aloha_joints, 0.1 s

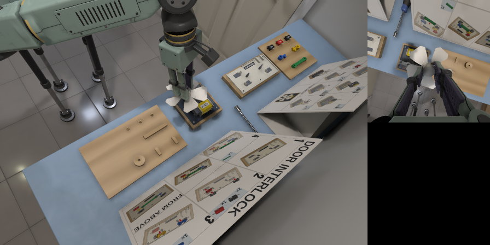R joints 15 111 -73 86 -81 96 45, 725 300 178, 23 14 -96, 49 -87 -1, 26. Torso joints 590. Camera 979 96 642, -32 31 -90, 42 89 16
[0.268, 1.931, -1.275, 1.492, -1.413, 1.680, 0.781, 0.21, 0.590]

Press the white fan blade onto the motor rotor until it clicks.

[0.064, 1.949, -1.343, 1.275, -1.341, 1.789, 0.736, 0.00, 0.590]
